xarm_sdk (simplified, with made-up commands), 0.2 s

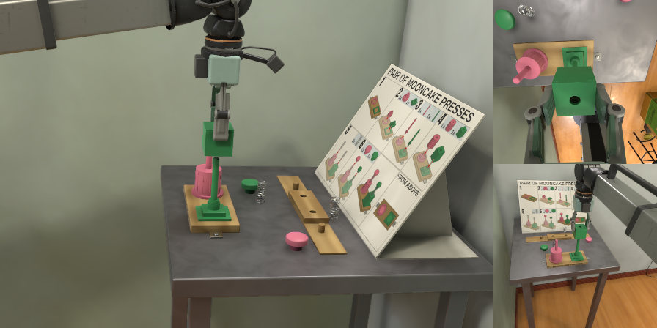R 815 157 184, 0 0 -100, -1 -100 0, 48. Camera 664 -943 512, 17 93 -33, 98 -16 7
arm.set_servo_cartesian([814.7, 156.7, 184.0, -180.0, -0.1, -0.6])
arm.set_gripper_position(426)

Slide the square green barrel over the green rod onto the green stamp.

arm.set_servo_cartesian([814.7, 156.7, 170.0, -180.0, -0.1, -0.6])
arm.set_gripper_position(341)
